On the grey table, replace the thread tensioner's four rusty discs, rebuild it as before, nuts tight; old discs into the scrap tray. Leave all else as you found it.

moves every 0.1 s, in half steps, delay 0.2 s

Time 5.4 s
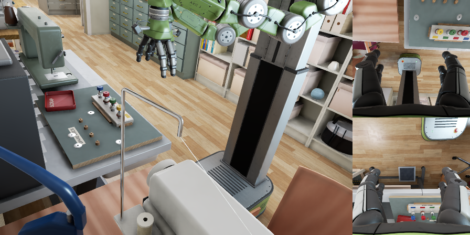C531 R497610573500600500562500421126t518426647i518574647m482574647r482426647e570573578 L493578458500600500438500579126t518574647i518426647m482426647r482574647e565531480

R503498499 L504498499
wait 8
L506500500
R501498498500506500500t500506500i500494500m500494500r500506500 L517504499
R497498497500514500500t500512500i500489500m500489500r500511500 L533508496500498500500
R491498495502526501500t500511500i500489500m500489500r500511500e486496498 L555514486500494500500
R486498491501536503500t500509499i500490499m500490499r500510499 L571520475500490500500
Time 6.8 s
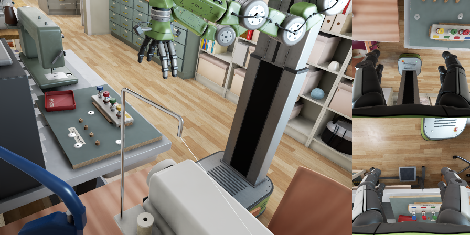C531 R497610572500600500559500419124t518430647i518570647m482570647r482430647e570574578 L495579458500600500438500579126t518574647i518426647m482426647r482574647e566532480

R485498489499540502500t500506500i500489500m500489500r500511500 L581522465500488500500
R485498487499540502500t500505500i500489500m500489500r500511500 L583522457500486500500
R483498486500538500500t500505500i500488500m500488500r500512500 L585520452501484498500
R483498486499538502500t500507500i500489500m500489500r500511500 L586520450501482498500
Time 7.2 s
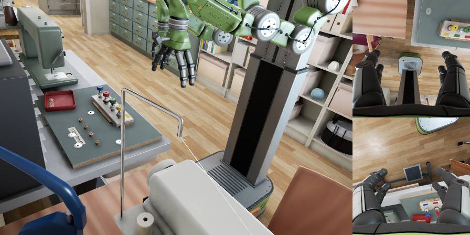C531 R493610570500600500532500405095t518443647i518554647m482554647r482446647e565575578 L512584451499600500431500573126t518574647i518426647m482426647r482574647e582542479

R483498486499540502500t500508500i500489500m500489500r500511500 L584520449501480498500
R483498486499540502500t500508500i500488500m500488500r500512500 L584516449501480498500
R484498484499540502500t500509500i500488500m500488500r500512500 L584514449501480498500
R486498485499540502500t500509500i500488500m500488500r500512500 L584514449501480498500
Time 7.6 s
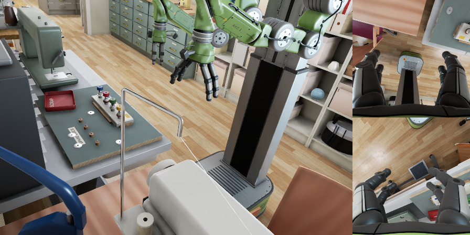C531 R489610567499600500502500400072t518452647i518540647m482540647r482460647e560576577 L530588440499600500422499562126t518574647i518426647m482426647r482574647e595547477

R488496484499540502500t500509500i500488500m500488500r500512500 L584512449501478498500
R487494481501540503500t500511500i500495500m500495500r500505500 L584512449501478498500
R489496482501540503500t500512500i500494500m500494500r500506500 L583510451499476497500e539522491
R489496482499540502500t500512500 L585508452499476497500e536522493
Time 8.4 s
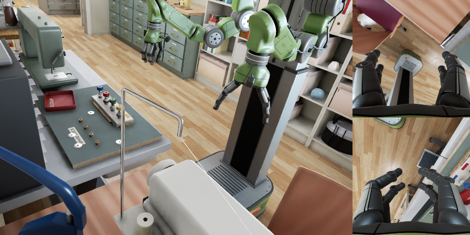C531 R483610559497600502447500415029t518475646i518520646m482520646r482480646e555576574 L564592420499600500406499534126t518574647i518426647m482426647r482574647e612553475

R499492479501540503500 L587502459499474497500e530502493
R501494477501540503500 L588500461499474497500
R503494478501540503500 L589500464500474500500
R505494478504540501500i500501500m500501500r500499500 L589498466500474500500
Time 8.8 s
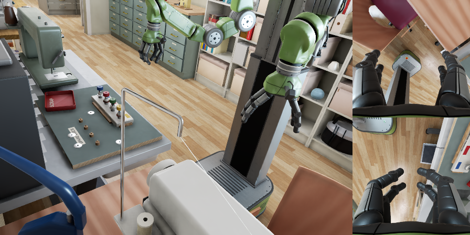C531 R482608554496600504424500435029t518477647i518522647m482522647r482478647e553576572 L583593410500600500401500515126t518574647i518426647m482426647r482574647e619556473

R507492479504540501500 L592500469501474498500
R509492480501540503500 L591500471499474497500
R509492480501540503500 L593498473499474497500
R509492480504540501500 L593498480500474500500
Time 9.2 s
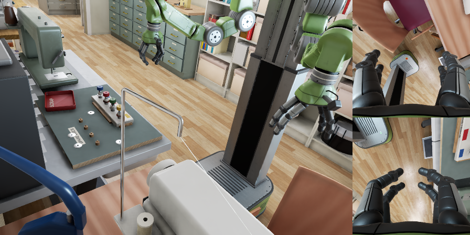C531 R483607549497600508408500461031t518477647i518523647m482523647r482477647e552573570 L603593403499600501400499495126t518574647i518426647m482426647r482574647e625555472

R509494480504538501500 L591498485500474500500
R508494482504538501500 L588498488499476497500
R507494485504540499500 L576498493499480497500
R504494489503538499500 L561498499501482498500
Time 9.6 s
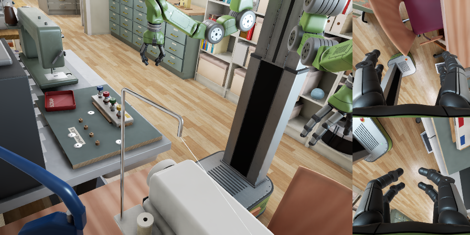C531 R485606545499599512400500490031t518477647i518523647m482523647r482477647e552570568 L623593398499600501403499475126t518574647i518426647m482426647r482574647e631555470

R502494492502528501500e496474494 L546500500501486498500
R504496495502518501500e499482497 L531498502498492499500
L516498503498496499500
hold
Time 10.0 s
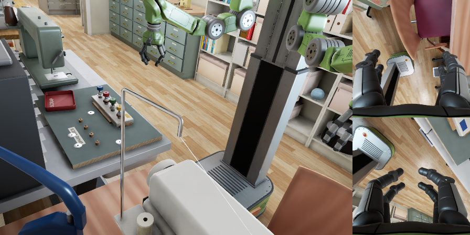C531 R486604542502599514401500515031t518477647i518523647m482523647r482477647e550564567 L635593397500600500407500463126t518574647i518426647m482426647r482574647e635555470

R499498502
hold
hold
hold
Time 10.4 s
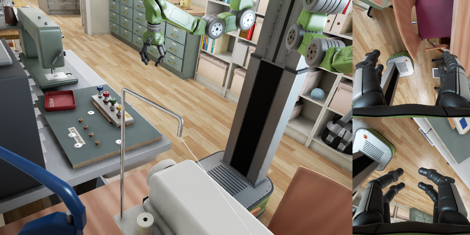C531 R486605542502599514401500517031t518477647i518523647m482523647r482477647e550564566 L636593397500600500407500462126t518574647i518426647m482426647r482574647e636555470

L503498503
R503498505
hold
hold
hold
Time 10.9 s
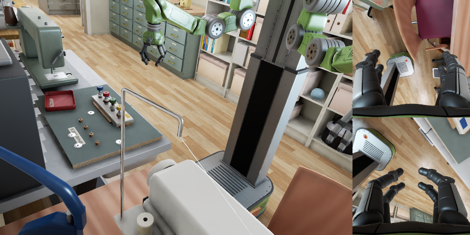C531 R486604542502599514401500517031t518477647i518523647m482523647r482477647e551564567 L637593397500600500407500462126t518574647i518426647m482426647r482574647e636555470

B503500500
B510500500
L499498502 B520499500
B531498500
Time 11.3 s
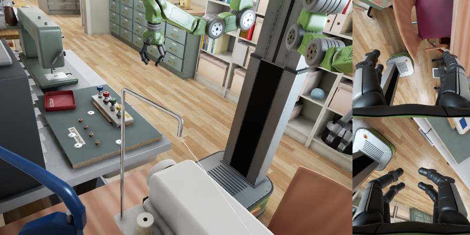C531 R486604542502599514401500517031t518477647i518523647m482523647r482477647e550564566 L636593397500600500407500462126t518574647i518426647m482426647r482574647e636555470

B540498500
B546498500
B550498500
B553498501
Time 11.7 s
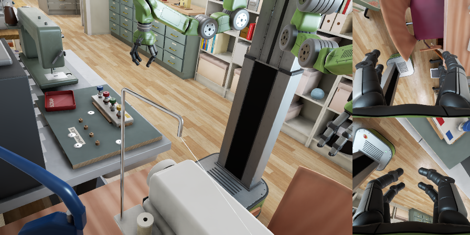C531 R474604533502599514401500517031t518477647i518523647m482523647r482477647e540564559 L625593389500600500407500462126t518574647i518426647m482426647r482574647e626555463

B552498501
B549498500
B544498500
B537498500
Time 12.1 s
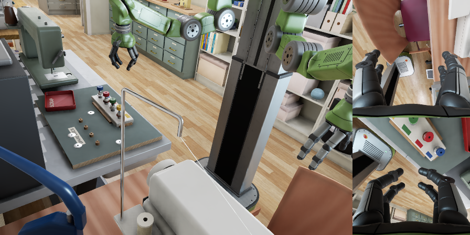C531 R455605519502599514401500517031t518477647i518523647m482523647r482477647e522564546 L606593375500600500407500462126t518574647i518426647m482426647r482574647e607555450

B528499500
B518500500
B508500500
hold
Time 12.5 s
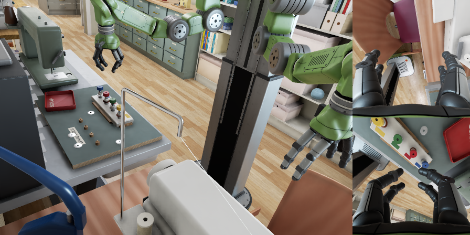C531 R442605510503599514401500517031t518477647i518523647m482523647r482477647e509564536 L593593366500600500407500462126t518574647i518426647m482426647r482574647e594555440

hold
hold
hold
hold
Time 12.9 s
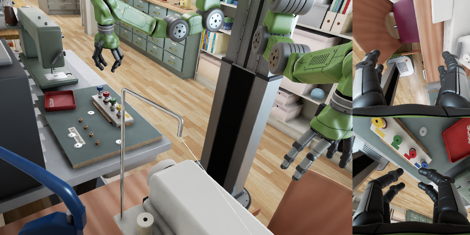C531 R443604510502599514401500517031t518477647i518523647m482523647r482477647e507564535 L594593366500600500407500462126t518574647i518426647m482426647r482574647e592555439

hold
hold
hold
hold
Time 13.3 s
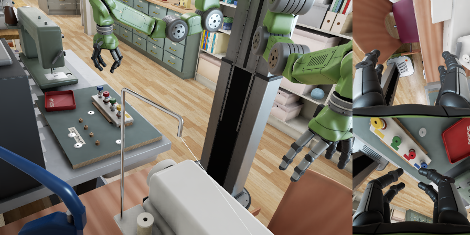C531 R442605510503599514401500517031t518477647i518523647m482523647r482477647e506564535 L593593365500600500407500462126t518574647i518426647m482426647r482574647e592555439

R501508503e498508499 L501506503e499508497
R499524502e498524499 L499522502e499524497
R500538500e498538499 L497538501e500538500
R500548500e498548499 L500548500e500548500
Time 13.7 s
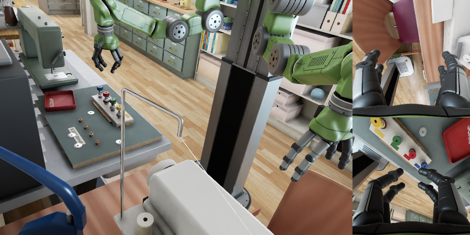C531 R442607510502599514401500517031t518477647i518523647m482523647r482477647e507566535 L593596366500600500407500462126t518574647i518426647m482426647r482574647e592558439

R499554502e500552500 L501552503e500552500
R501548503e500548500 L501546503e500548500
R501542503e500544500 L501542503e500544500
R501532503e498538499 L501534503e501536498
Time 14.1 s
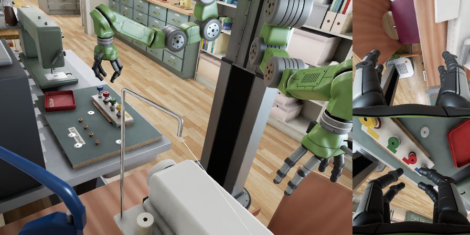C531 R442617510502599514401500517031t518477647i518523647m482523647r482477647e507574535 L593606366500600500407500462126t518574647i518426647m482426647r482574647e592566439

R501520503e497524497 L501520503e499524497
hold
R501500503
hold
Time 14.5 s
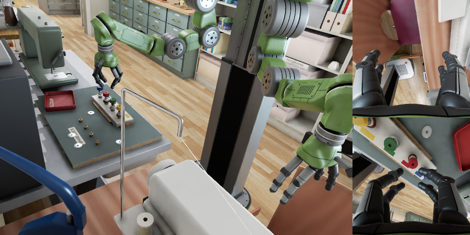C531 R442623510502599514401500517031t518477647i518523647m482523647r482477647e507582535 L593612366500600500407500462126t518574647i518426647m482426647r482574647e592574439

Re499502497 Le499502497
hold
R500502500500510500500
R500508500500528500500e496498499 Le500502500
